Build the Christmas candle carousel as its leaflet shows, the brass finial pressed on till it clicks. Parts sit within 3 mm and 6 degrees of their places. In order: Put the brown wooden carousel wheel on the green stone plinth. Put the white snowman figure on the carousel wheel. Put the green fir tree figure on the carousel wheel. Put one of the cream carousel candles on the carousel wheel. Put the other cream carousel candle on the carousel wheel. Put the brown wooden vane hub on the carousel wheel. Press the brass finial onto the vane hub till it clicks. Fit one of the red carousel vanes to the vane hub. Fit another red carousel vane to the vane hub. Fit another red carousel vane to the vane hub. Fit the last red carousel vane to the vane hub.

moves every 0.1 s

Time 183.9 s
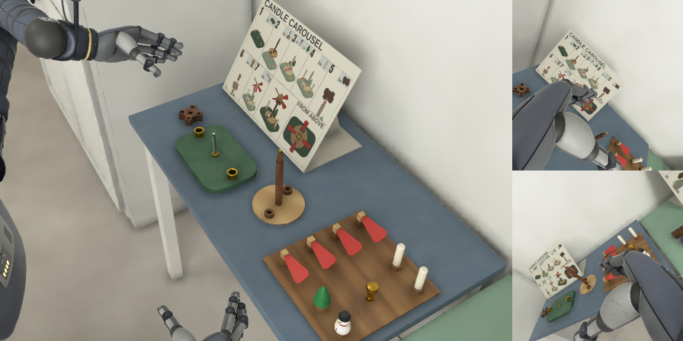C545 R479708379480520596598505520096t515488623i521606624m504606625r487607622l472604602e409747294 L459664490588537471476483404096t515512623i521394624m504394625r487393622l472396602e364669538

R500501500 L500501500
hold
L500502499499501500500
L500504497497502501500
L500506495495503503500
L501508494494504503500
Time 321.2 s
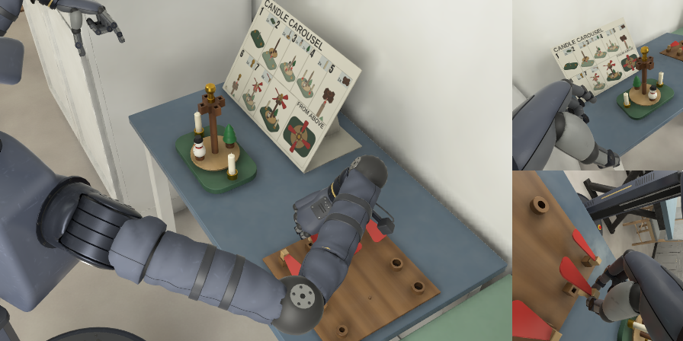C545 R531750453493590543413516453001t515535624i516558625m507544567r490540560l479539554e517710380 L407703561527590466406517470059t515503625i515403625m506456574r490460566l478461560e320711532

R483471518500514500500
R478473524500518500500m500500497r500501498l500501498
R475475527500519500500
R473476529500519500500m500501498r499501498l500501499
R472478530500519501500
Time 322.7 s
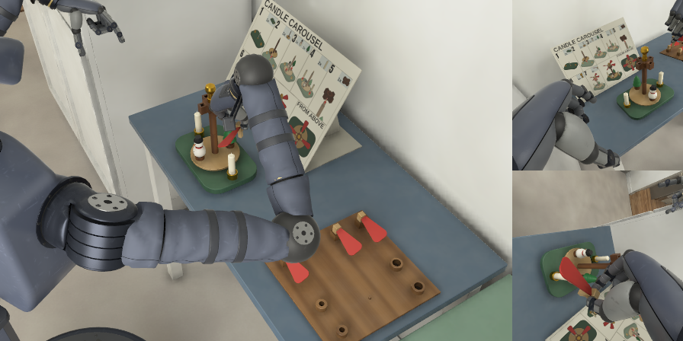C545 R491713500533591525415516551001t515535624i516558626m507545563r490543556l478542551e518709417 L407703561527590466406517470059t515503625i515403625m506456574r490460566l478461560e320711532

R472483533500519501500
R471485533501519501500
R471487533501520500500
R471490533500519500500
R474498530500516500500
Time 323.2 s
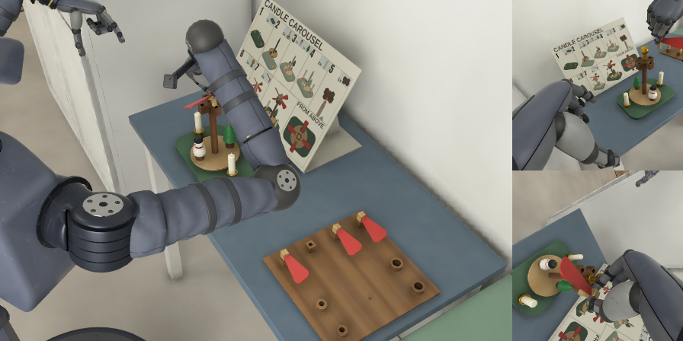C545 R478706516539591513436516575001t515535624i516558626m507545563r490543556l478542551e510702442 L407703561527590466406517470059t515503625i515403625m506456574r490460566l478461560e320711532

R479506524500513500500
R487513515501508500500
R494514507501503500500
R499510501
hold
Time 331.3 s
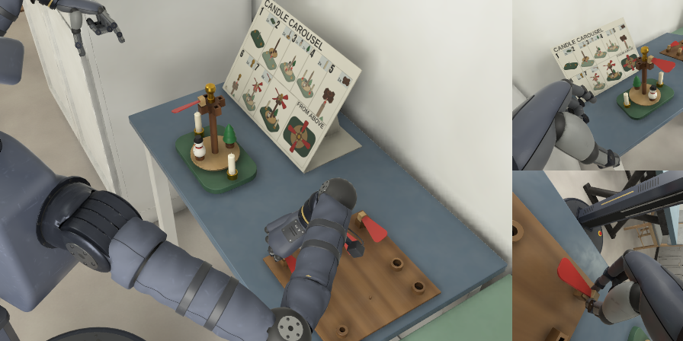C545 R516759443493591541415516450003t515532624i516556626m506544565r490541557l479540552e511714367 L407703561527590466406517470059t515503625i515403625m506456574r490460566l478461560e320711532

R500501500499500500500
Rm500501498r499501499l500501499
hold
R500499500
R500493500r500502499l500501500e504486498
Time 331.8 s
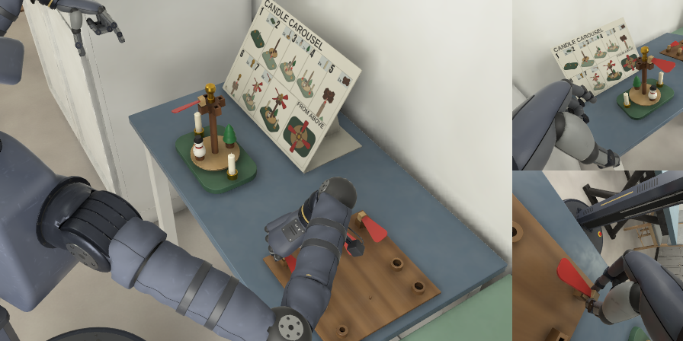C545 R516758443492591541415515450003t515532624i516556626m506545563r490542556l478541551e511714368 L407703561527590466406517470059t515503625i515403625m506456574r490460566l478461560e320711532

R499485500e506478497
R498477501500502500500
R495474504500506500500
R492475508500511500500
R488479511500515500500
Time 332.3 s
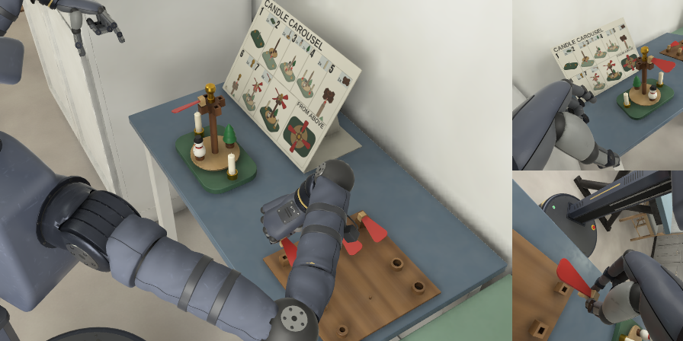C545 R514746446498591541409516461003t515532624i516555626m506545563r490543556l478542551e513705366 L407703561527590466406517470059t515503625i515403625m506456574r490460566l478461560e320711532

R486481512500518500500
R485482513501519500500
R486483515501519500500e500496499
R486484516500518501500e501500502
R486485516500518501500
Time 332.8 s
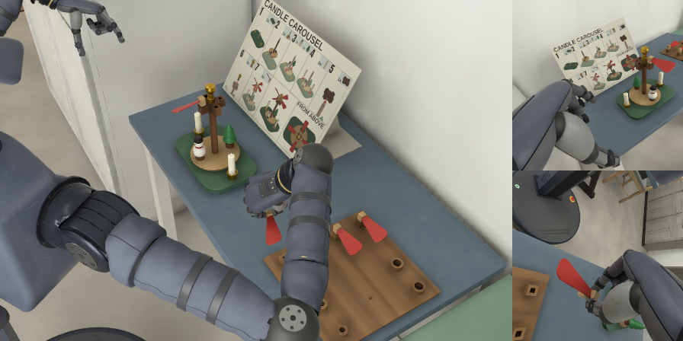C545 R507736454512591539401516494003t515532624i516555626m506545563r490543556l478542551e513701364 L407703561527590466406517470059t515503625i515403625m506456574r490460566l478461560e320711532

R485486516500519500500
R485486517500519500500
R485485518501519500500
R485485518501519500500
R486486518500519501500
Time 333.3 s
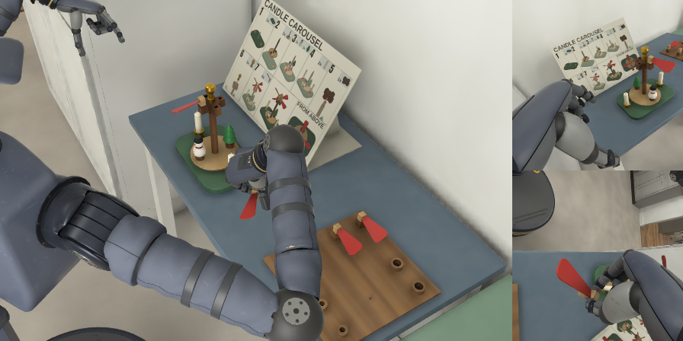C545 R500728463525591532406516529003t515532624i516555626m506545563r490543556l478542551e515701368 L407703561527590466406517470059t515503625i515403625m506456574r490460566l478461560e320711532

R486486518500519501500
R486487518500519500500
R486487519500519500500
R486486519500519500500
R486486519500519500500
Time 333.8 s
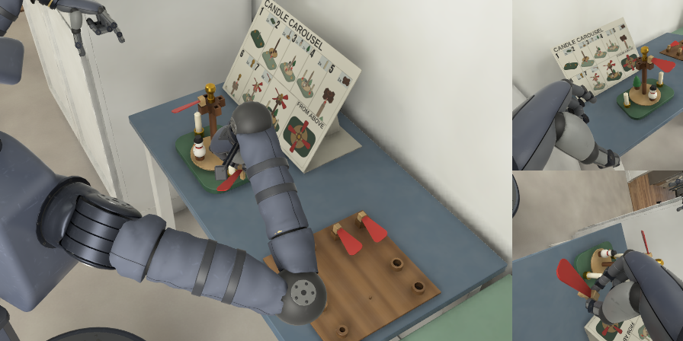C545 R494720472534591522419516557003t515532624i516555626m506545563r490543556l478542551e518708383 L407703561527590466406517470059t515503625i515403625m506456574r490460566l478461560e320711532

R486487519500519500500
R487487519500519501500e504498539
R487487519501519501500
R487487519501519500500
R487487520500518500500
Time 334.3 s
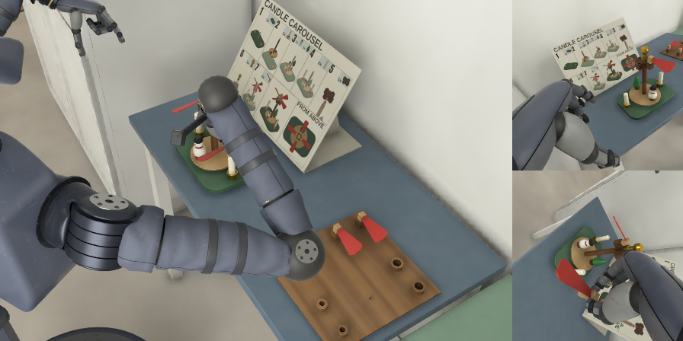C545 R486712483539592508447515583003t515532624i516555626m506545563r490543556l478542551e520709405 L407703561527590466406517470059t515503625i515403625m506456574r490460566l478461560e320711532

R488487521500518500500e497486544
R488487521500519500500e498475538
R488487520500519500500e498468534
R488487520500519500500e497465531
R489488520500519500500e494465530
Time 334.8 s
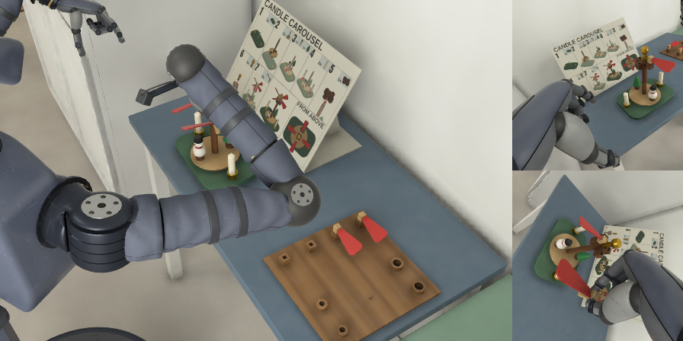C545 R480705494539592493479516597003t515532624i516555626m506545563r490543556l478542551e518696425 L407703561527590466406517470059t515503625i515403625m506456574r490460566l478461560e320711532

R489488521500519501500e492464528
R489488522501518501500e490463526 Le501499501
R489488522501518500500t503512496i502488496e488462524
R490489522500519500500e485463524
R490490522500519500500e482463523
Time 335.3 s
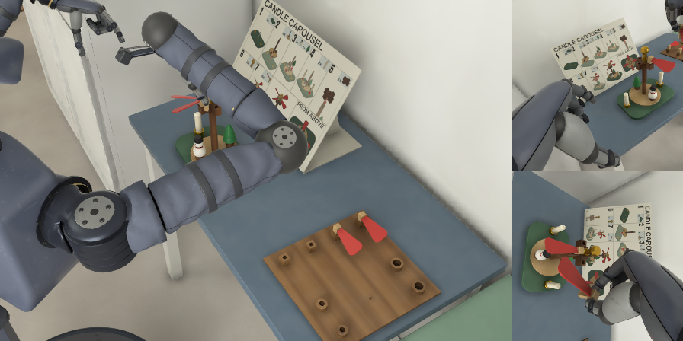C545 R475698505534592480514516598003t516533624i516556626m506545563r490543556l478542551e513678439 L407703561527590466406517470059t515503625i515403625m506456574r490460566l478461560e320711532

R490491523500518500500e480463521
R491492524501518500500e478464519
R492493524501519500500t500511497e476466518
R493495524500519500500e474470518
R494498526500519500500e471471518
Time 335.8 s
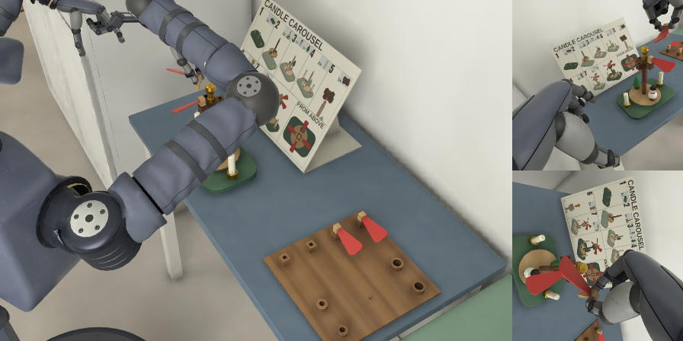C545 R470694518525592469547516587003t516533624i516556626m506545563r490543556l478542551e500660450 L407703561527590466406517470059t515503625i515403625m506456574r490460566l478461560e320711532

R496502526501518500500e470474517
R498506525501518500500e471480516
R501512523501519500500e473488516
R504517520501519500500e478499517
R506521516501518500500e484508516
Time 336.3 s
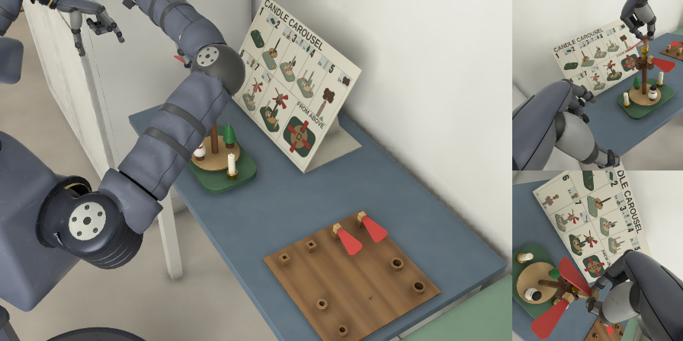C545 R470699530513592463574516565003t515533624i516556626m506545563r490543556l478542551e486653460 L407703562527590466406517470059t515503625i515403625m506456574r490460566l478461560e320711532

R507525512501516500500
R507526509500513500500
R506522505500508500500
R505515503500504500500
R503508501501501500500
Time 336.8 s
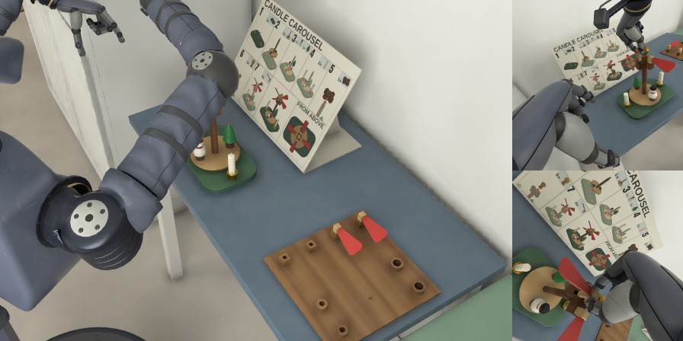C545 R473709534506592462584516552003t515533624i516556626m506545563r490543556l478542551e483660466 L407703562527590466406517470059t515503625i515403625m506456574r490460566l478461560e320711532

hold
hold
hold
R500501499501499498500
R500502499502499496500
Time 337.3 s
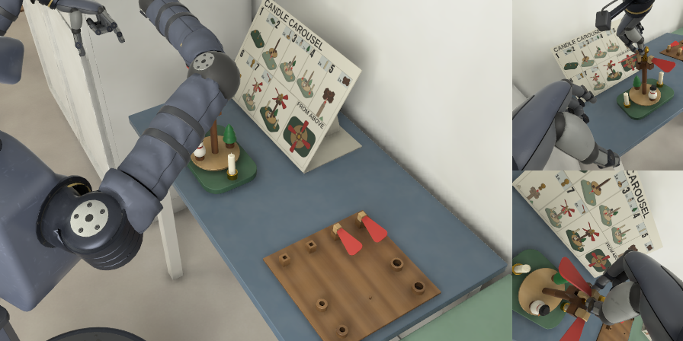C545 R473710534508593463584513553003t515533624i516556626m506545563r490543556l478542551e483660465 L407703562527590466406517470059t515503625i515403625m506456574r490460566l478461560e320711532

R499504498503499495500
R499505498503498496500
R500506499
R500507500500500499500
R500510500
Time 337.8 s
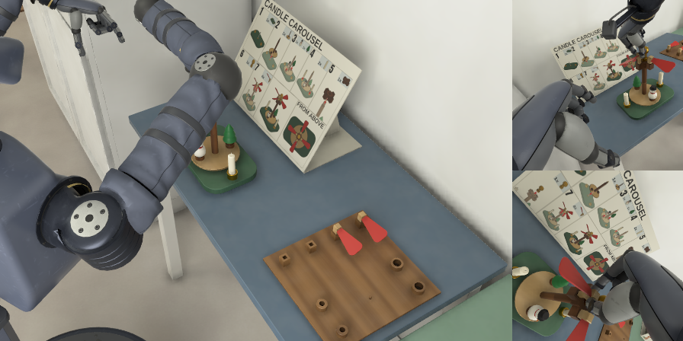C545 R473713533513593466584508554003t515533624i516556626m506545563r490543556l478542551e484660465 L407703561527590466406517470059t515503625i515403625m506456574r490460566l478461560e320711532

R500510500
R500510499
R500509499
R500507500
R500503500
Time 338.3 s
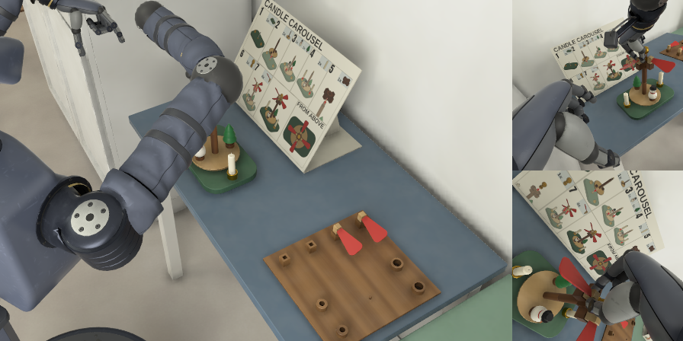C545 R473717533514593466584508554003t515533624i516556626m506545563r490543556l478542551e484662465 L407703562527590466406517470059t515503625i515403625m506456574r490460566l478461560e320711532

hold
hold
Rt502511497i502487495
Rt501505499i501493498
R500501500501500500500t499500500i500500501
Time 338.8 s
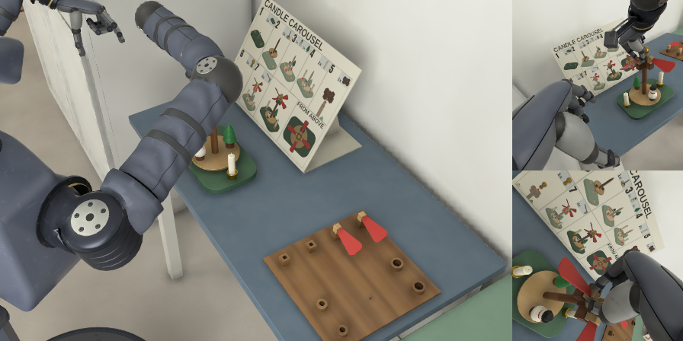C545 R473717533514593466584508554003t516532624i516556626m506545563r490543556l478542551e484662465 L407703562527590466406517470059t515503625i515403625m506456574r490460566l478461560e320711532

Rt500499500i500502500
R500501500500500500500t500497500i500503500
R500498500t500496500i499503499
R500492499t500493499i499513498m500499503r500499502l500499501e497491499
R501483498t500486500i499522498m500499507r500496503l500500503e498486496
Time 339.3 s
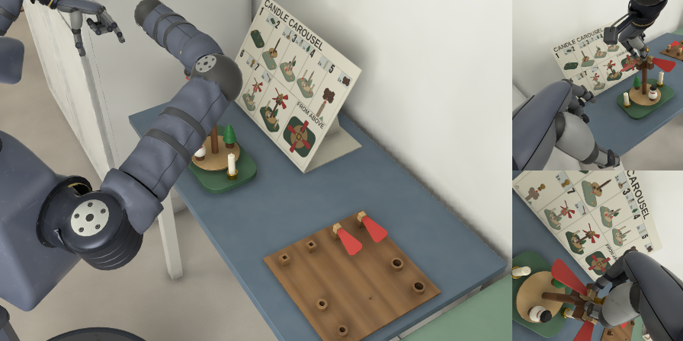C545 R473714533514593466584507554012t515526624i515562627m506544564r490542557l478541552e484661465 L407703562527590466406517470059t515503625i515403625m506456574r490460566l478461560e320711532

R502476497501500500500t500490500i499519498r500499505l500499504e500484493
R507475491503500501500t500497500i500508499m500500503r500499504l501497504
R515480481504500503500t500502500i500499500m500500505r500502505l501498505
R525489472506501504500m500500505r500499505
R533500464508501505500i500498500r500499504
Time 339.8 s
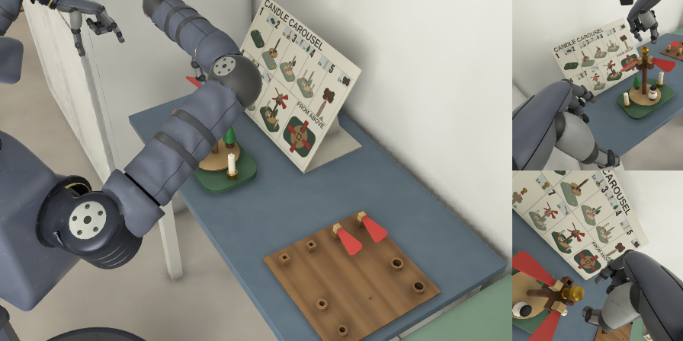C545 R479704526511596472584506554023t515520624i515574625m506543572r490541563l479539558e493655455 L407703562528590466406517470059t515503625i515403625m506456574r490460566l478461560e320711532

R536509461509501505500l500500502e546504449
R537515462509501505500r500500501e542508446
R537519463509501506500e537512444
R537521464509501506500
R538522465509501505500
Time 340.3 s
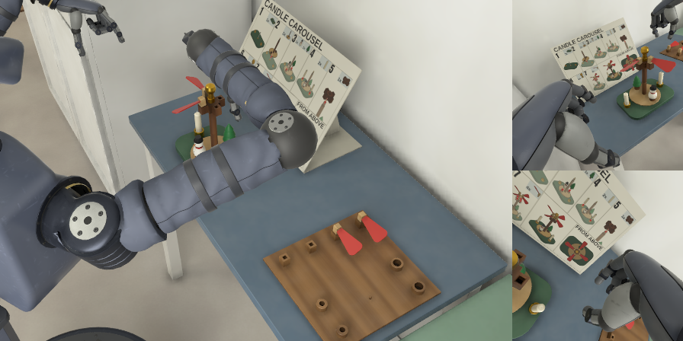C545 R500713504500600492584505554023t515520624i515573625m506544574r490540566l478539560e515661426 L407703562528590466406517470059t515503625i515403625m506456574r490460566l478461560e320711532

R538523466509501505500
R538524466509501505500
R539524467509501505500
R539524468510501505500
R539525469510501505500
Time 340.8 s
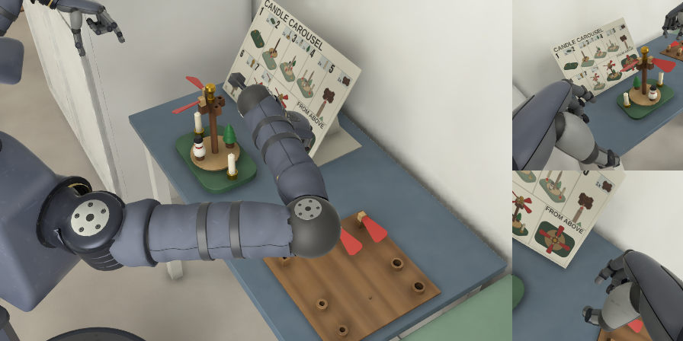C545 R520725487491599510585503553023t515520624i515573625m506544574r490540566l478539560e522676393 L407703562527590466406517470059t515503625i515403625m506456574r490460566l478461560e320711532

R540525470509502505500
R541525471509502505500
R541526473510501505500
R542527475510501505500
R543527477510501505500
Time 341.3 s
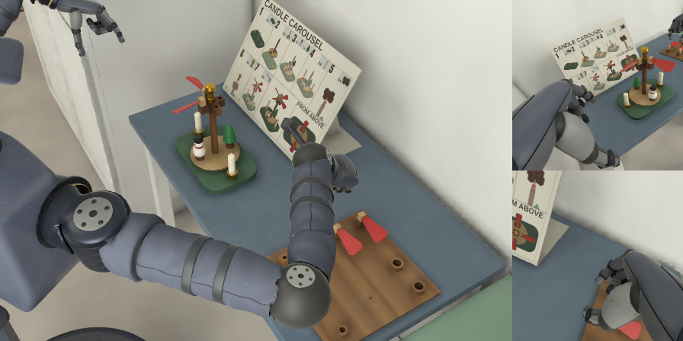C545 R540737474482595525585502552023t515520624i515573625m506544574r490540566l478539560e517686369 L407703561527590466406517470059t515503625i515403625m506456574r490460566l478461560e320711532

R543528480510501505500
R542529486509501504500
R540528494508501503500
R532523502506501502500
R521517506503501501500
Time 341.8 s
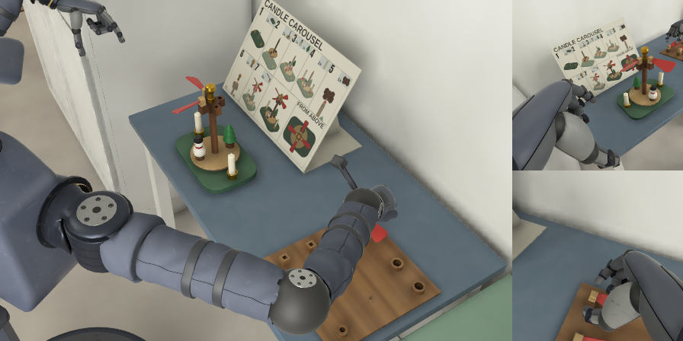C545 R562752469476588540586500551023t515520624i515573625m506544574r490540566l478539560e516688368 L407703561527590466406517470059t515503625i515403625m506456574r490460566l478461560e320711532

R510509507
Re502496505 Le501498501
hold
R500500500
hold
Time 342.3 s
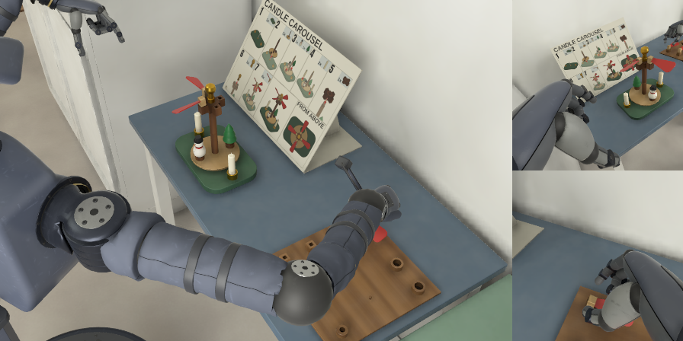C545 R563753470476588540586500551023t515520624i515573625m506544574r490540566l478539560e518687371 L407703561527590466406517470059t515503625i515403625m506456574r490460566l478461560e320711532

hold
hold
Re499506497 Le501497501
hold
Re499506497
Le499497501
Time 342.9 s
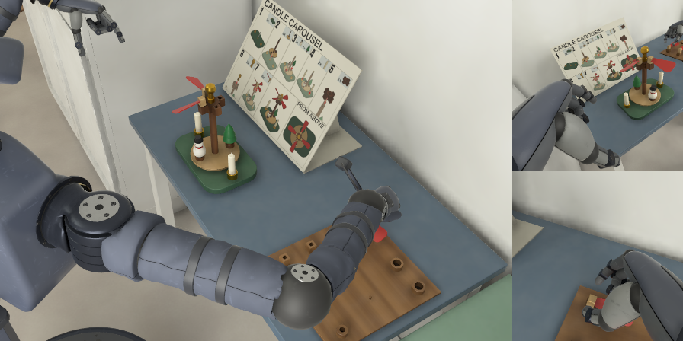C545 R563754470477588540586500550023t515520624i515573625m506544574r490540566l478539560e517689370 L407703561527590466406517470059t515503625i515403625m506456574r490460566l478461560e320711532

Re499506497 Le499496500
hold
Re498508497
hold
Re498506498 Le503499501
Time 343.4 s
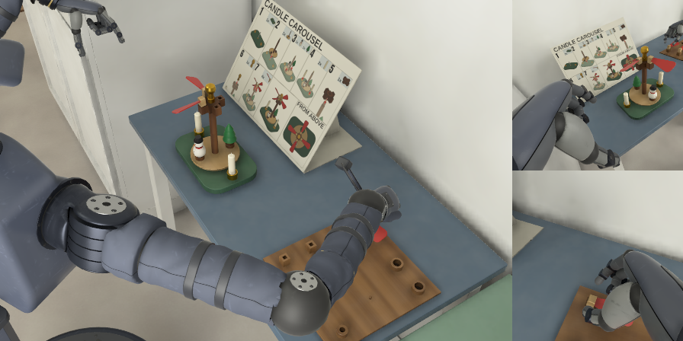C545 R563754470476589540586500550023t515520624i515573625m506544574r490540566l478539560e517692369 L407703561527590466406517470059t515503625i515403625m506456574r490460566l478461560e320711532

hold
Re498507498
R500501500 Le499496501
Re498507498
Re498512499
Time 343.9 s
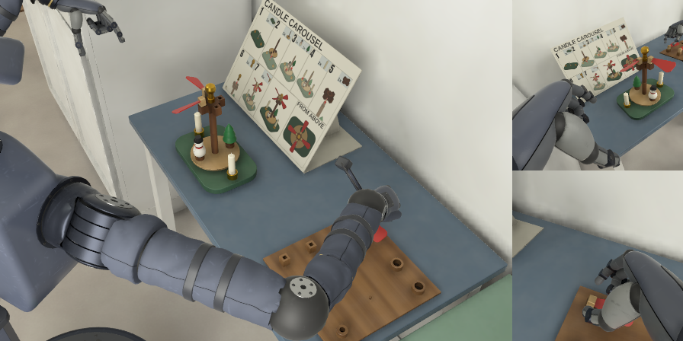C545 R563753470477589540586500551023t515520624i515573625m506544574r490540566l478539560e516695369 L407703562527590466406517470059t515503625i515403625m506456574r490460566l478461560e320710532

hold
Re498510499
Re497514498
Re496516498
Re495517498
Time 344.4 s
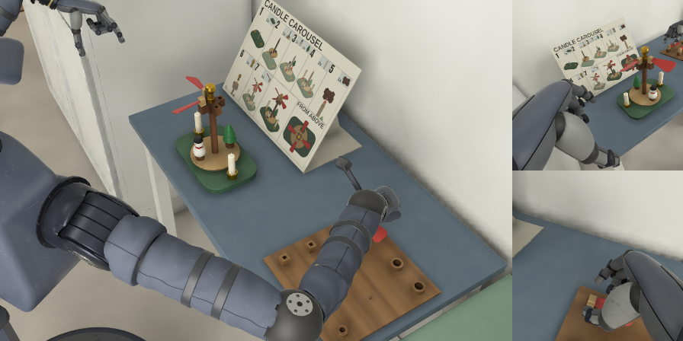C545 R563753470477588540586500551023t515520624i515573625m506544574r490540566l478539560e515703368 L407703562527590466406517470059t515503625i515403625m506456574r490460566l478461560e320710532

Re495521501
Re494525503
Re492528504
Re491531507
R500501500e489533510
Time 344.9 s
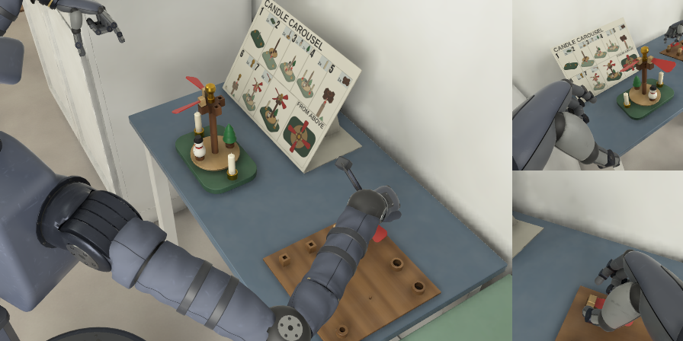C545 R563753470476588540586500551023t515520624i515573625m506544574r490540566l478539560e511718370 L407703562527590466406517470059t515503625i515403625m506456574r490460566l478461560e320710532

Re488534514
R500501500500500500500e490525512
Re496511507
hold
hold
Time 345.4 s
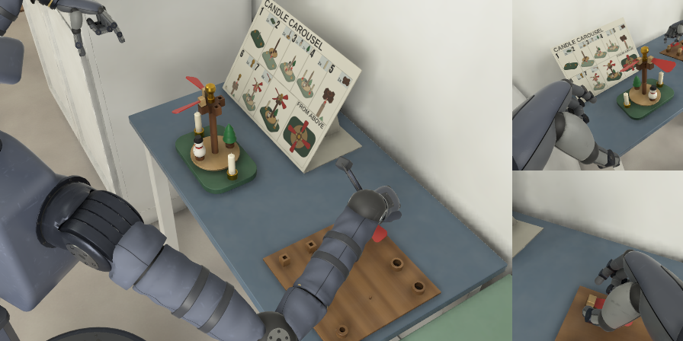C545 R563753470476588540586500550023t515520624i515573625m506544574r490540566l478539560e507729374 L407703561527590466406517470059t515503625i515403625m506456574r490460566l478461560e320710532

R500507500t500501500i500499500
R500513500t500504500i500496500
R500516500
R500514500t500504500i500496500
R500509500t500504500i500496500
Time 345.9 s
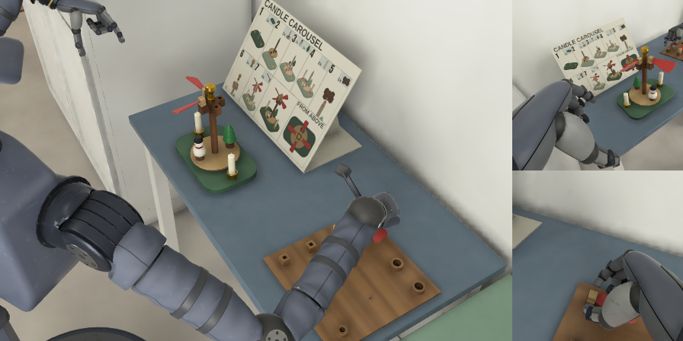C545 R563759470476588540586500551018t515524624i515570625m506544574r490540566l478539560e505731375 L407703561527590466406517470059t515503625i515403625m506456574r490460566l478461560e320710532

R500504500i500496500
Rt500504500i500496500
Rt500504500i500495500
Ri500495500
Rt499504500i500495500
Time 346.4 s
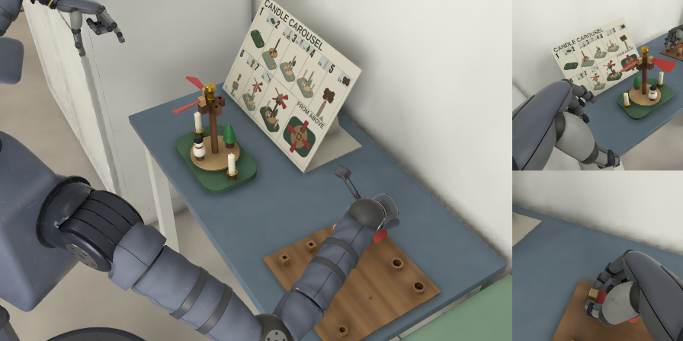C545 R563760470476588540586500551009t516530624i515564625m506544574r490540566l478539560e505731375 L407703561527590466406517470059t515503625i515403625m506456574r490460566l478461560e320710532

Rt499504500i500495500
Ri501495500
Rt500504500i500495500
Rt500502500
Rt501504499i501496499l501500499
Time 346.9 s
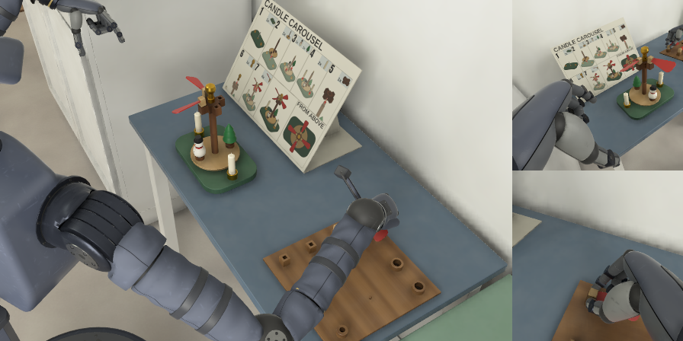C545 R563760470476588540586500551003t515533625i516558626m506544574r490540566l478539560e505731375 L407703561527590466406517470059t515503625i515403625m506456574r490460566l478461560e320710532

Rt501508497i501492497m500500497r500500498l501500498
R500500500t501512496i502489495r500500497l501500497
R500495500m500500497
R500487500i502489496m500500497r500500497l501500497
R499479501m500500497r500500497
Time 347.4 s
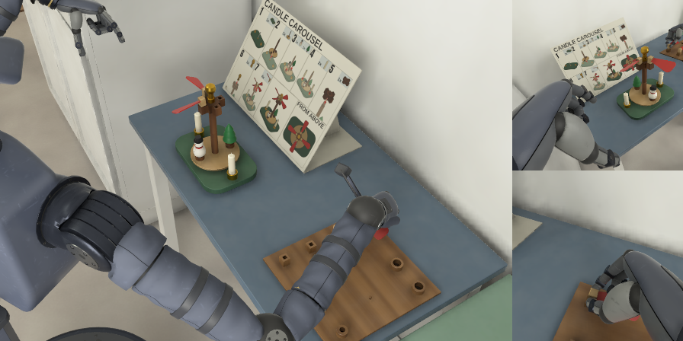C545 R563757470476588540586500551002t515534624i516557625m506544571r490540563l479539556e506730375 L407703561527590466406517470059t515503625i515403625m506456574r490460566l478461560e320710532

R495474503t502512497m500500497l500500498
R484470509m500500497r500500497l500500498
R473469516
R464471521m500500497r500501497l500501498
R460475524499499500500
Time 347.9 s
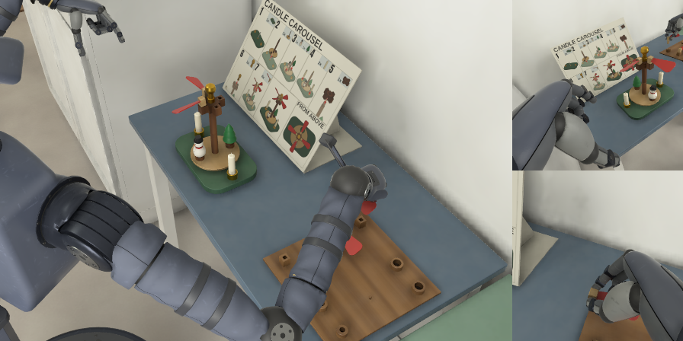C545 R553741476477588540586500550001t515534624i516557625m506544566r491540559l479539553e509726376 L407703561527590466406517470059t515503625i515403625m506456574r490460566l478461560e320710532

R458479526m500500497l500501498
R457480526r499501499
R456481526
R456481527500499500500
R457483527499499500500m500501499r500501499l500501499
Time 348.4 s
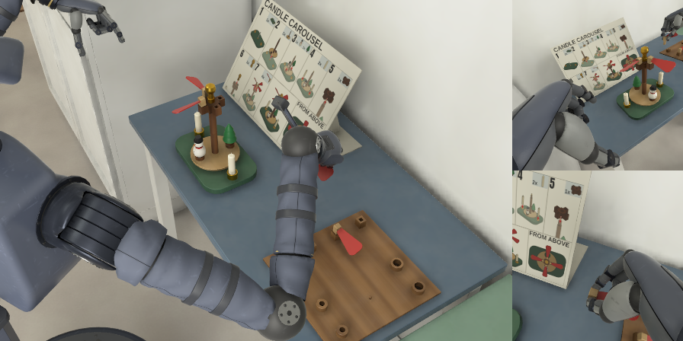C545 R532731489477589539586500551001t515534624i516557625m506544564r490541557l479540551e511727388 L407703561527590466406517470059t515503625i515403625m506456574r490460566l478461560e320710532

R457483526
R456483526
R456483527500499500500
R456483527499499499500
R456483527
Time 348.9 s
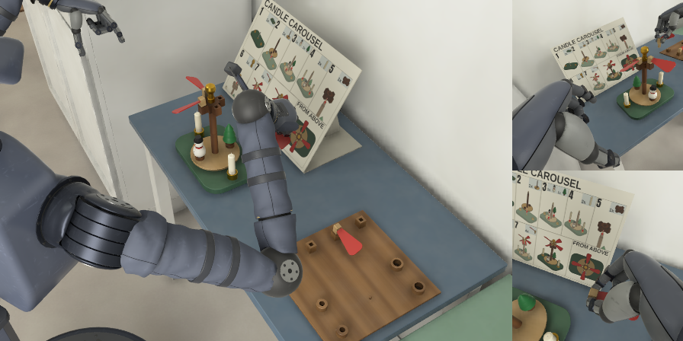C545 R509721504477589538586500552002t515534624i516557625m506545563r490542556l478541551e511728412 L407703561527590466406517470059t515503625i515403625m506456574r490460566l478461560e320710532

R456484527
R456484526500499500500
R459485524
R463487522
R472492517
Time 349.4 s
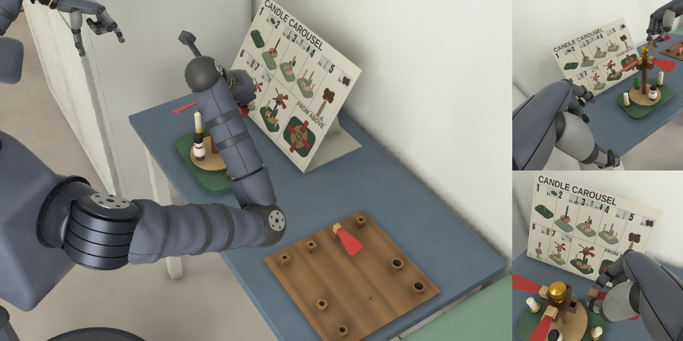C545 R484711519477590537585500553002t515534624i516557625m507545563r490542556l478541551e504724437 L407703562527590466406517470059t515503625i515403625m506456574r490460566l478461560e320710532

R483496511e497487517
R492499504e502488507
hold
hold
hold
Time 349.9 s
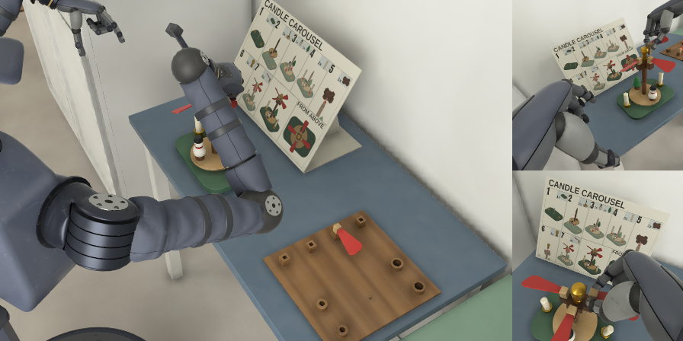C545 R480710522477590537585500553002t515534624i516557625m507545563r490542556l478541551e503721441 L407703561527590466406517470059t515503625i515403625m506456574r490460566l478461560e320710532

R500505500499500500500
R501509500
R501510500
R500508500
R499509500
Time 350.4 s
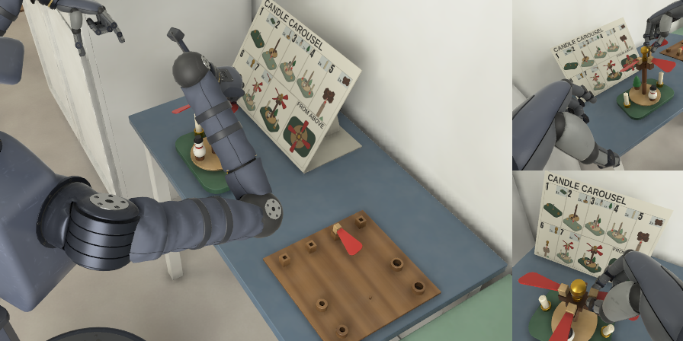C545 R480713522477590537585500553002t515534624i516557625m507545563r490542556l478541551e503723439 L407703562527590466406517470059t515503625i515403625m506456574r490460566l478461560e320710532

R499511500
R500511500
R501509499500501500500
R500506499
hold
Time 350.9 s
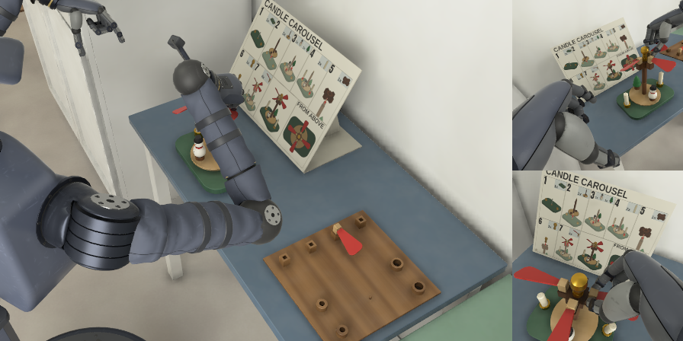C545 R480717522477590537586500552002t515534624i516557625m507545563r490542556l478541551e503725437 L407703561527590466406517470059t515503625i515403625m506456574r490460566l478461560e320710532

hold
R500502500
hold
R500503500
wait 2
Rt501509497i501492497r500501500
R500503501500500501500t500503499i500497499
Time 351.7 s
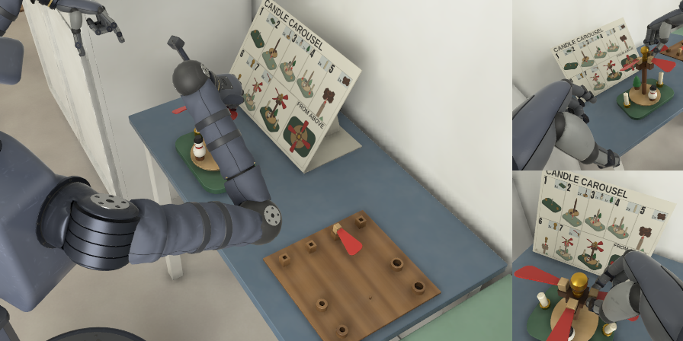C545 R480717522477590537585500552002t515534624i516558625m507545563r490543556l478541551e503726437 L407703561527590466406517470059t515503625i515403625m506456574r490460566l478461560e320710532

Rt500499500i500501500r500499500
R500501500t500498500i500502500r500499500
R500495500t500497500i500503500
R500487500t500496500i499504500
R501478499t500489500i499512500m500498503r500500503l501498502e505480510
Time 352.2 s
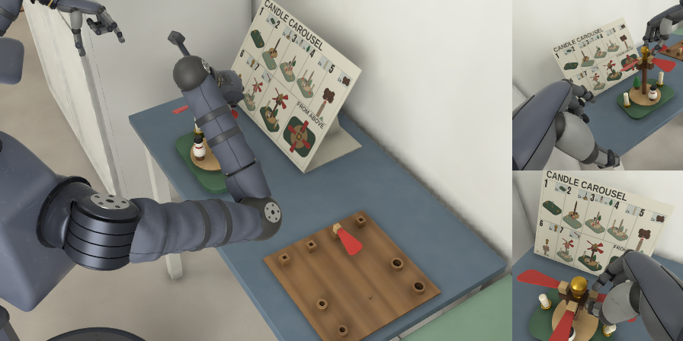C545 R480714522476590537585501552009t515530624i516562625m507545563r490542556l478541551e503724439 L407703562527590466406517470059t515503625i515403625m506456574r490460566l478461560e320710532

R504473496500500499500i499512500m500499503r500499504l500498505e513470505
R513477488m500499508r500499507l500499504e519470492
R523486480m500499507l500499506e519482480
R532499473m500500506r500499504e519497466
R538512468500500501500m500500504r500500502l501500504
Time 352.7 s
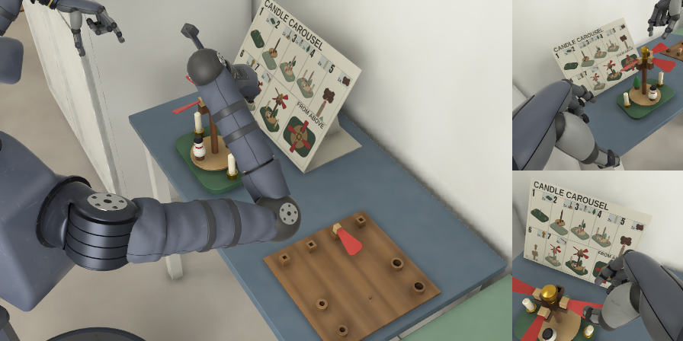C545 R490706513477590537586500552022t515521624i515573625m507543572r490540564l478539558e511715431 L407703562527590466406517470059t515503625i515403625m506456574r490460566l478461560e320710532

R539519466r500500502
R539523466
R538526467501500500500
R537527467r500500501
R537528468500501500500
